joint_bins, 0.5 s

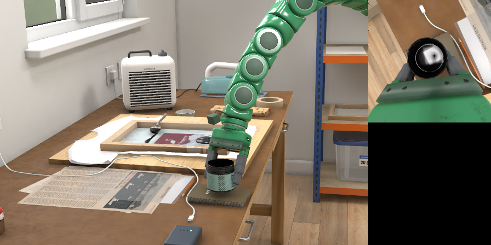R joints -53 18 12 20 14 8 127, 603 574 56, 15 47 -87, 95 -31 -1, 72. Camera 314 1990 587, 25 -93 -26, -97 -25 -3

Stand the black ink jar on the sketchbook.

126 129 129 128 129 128 127 169
